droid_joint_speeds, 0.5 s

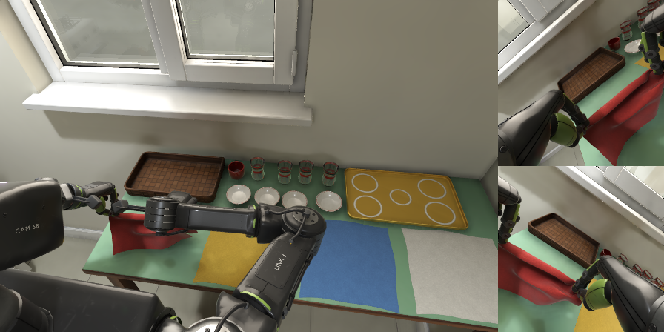R joints 71 22 -82 124 -144 96 -87, 404 18 118, 2 13 -99, 100 6 3, 0, tips 12 46 120, 22 44 123, 6 58 123, -10 43 56, -22 41 51. L joints 27 50 -26 137 41 -93 48, 404 207 120, 0 -7 -100, -100 7 -1, 0, tips 13 -39 121, 22 -44 123, 5 -50 121, -10 -43 56, -22 -42 51. Torso joints 378. Base. Camera -33 -301 819, 68 16 -71, 18 -98 -5

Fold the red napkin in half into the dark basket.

[0.10, -0.03, 0.15, -0.05, 0.14, 0.07, -0.09, 1.00, 0.000, 0.000, 0.000, 0.000, 0.000, 0.000, 0.000, 0.000, 0.000, 0.000, 0.000, 0.000, 0.000, 0.000, 0.000, 0.19, -0.01, 0.07, -0.04, 0.16, -0.11, -0.04, 1.00, 0.000, 0.000, 0.000, 0.000, 0.000, 0.000, 0.000, 0.000, 0.000, 0.000, 0.000, 0.000, 0.000, 0.000, 0.000, 0.000, 0.000, 0.000, 0.000]
